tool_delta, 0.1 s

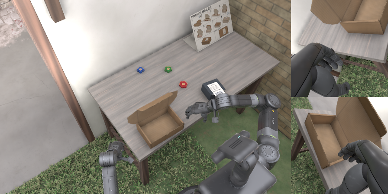R 254 1171 679, 0 100 0, -95 0 31, 80, tips 15 -1 124, 21 94 126, 4 94 126, -13 95 122, -27 95 107. L -178 1242 501, 0 100 0, -14 0 -99, 40, tips 15 -19 124, 21 -74 125, 4 -74 126, -12 -75 121, -28 -77 109. Base. Camera 2153, -3 81 58, 100 3 0

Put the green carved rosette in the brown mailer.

R500501500500500500499t500500500i500500500m500500500r500500500l500501500 L500500500500500500501t500500500i500500500m500500500r500501500l500499500 B513454530
